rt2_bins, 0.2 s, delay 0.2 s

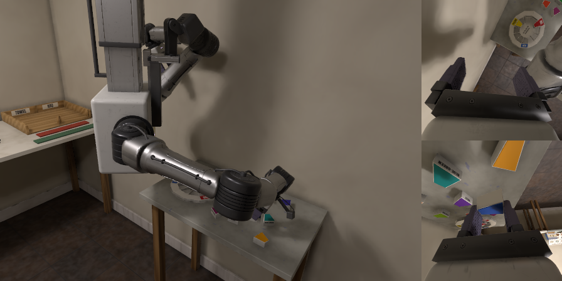R 477 -207 878, -32 21 -92, -56 -83 0, 44. L 130 374 1297, 50 -4 -87, -39 -90 -18, 94. Base. Camera 181 -1030 1534, 12 91 -41, 99 -11 5

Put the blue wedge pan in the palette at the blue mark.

0 100 164 127 130 128 95 163 128 128 128 128 128 128 0 128 128 128
